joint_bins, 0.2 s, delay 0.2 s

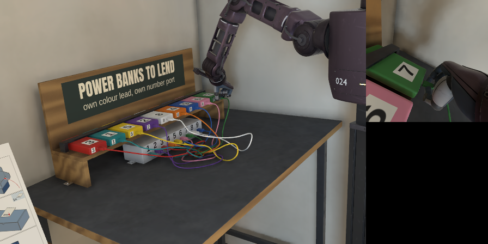R joints 0 118 -78 95 -96 46 -12, 45 -662 936, 3 -28 -96, -96 -29 6, 0, tips 10 33 88, 15 50 92, 5 38 53, -9 36 47, -18 35 43. Torso joints 692. Base. Camera 960 604 1322, -48 -83 -29, -85 52 -9

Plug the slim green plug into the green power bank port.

128 127 128 126 129 128 127 0 128 128 128 128 128 128 128 128 128 128 128 128 128 128 128 128 128 128 128
